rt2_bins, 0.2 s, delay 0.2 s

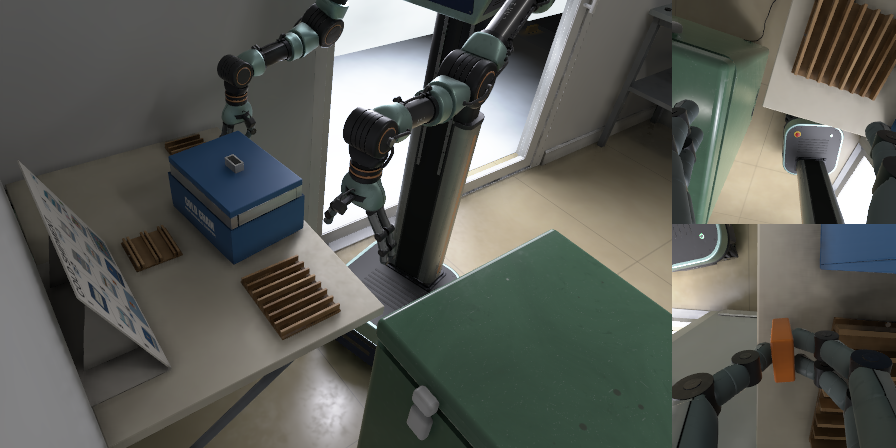R 442 -357 906, 0 0 -100, 99 -13 0, 10, tips 0 -15 145, 12 12 146, -12 13 146. L 657 238 1086, 0 0 -100, 0 -100 0, 126, tips 0 75 145, 12 -74 147, -12 -74 147. Base. Camera 1313 683 1806, -60 -46 -66, -65 76 7

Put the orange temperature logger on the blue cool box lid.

0 134 127 163 126 124 128 255 128 128 128 128 128 128 128 128 128 128 128 128 128 128 128 0 128 128 128 128 128 128 128 128 128 128 128 128
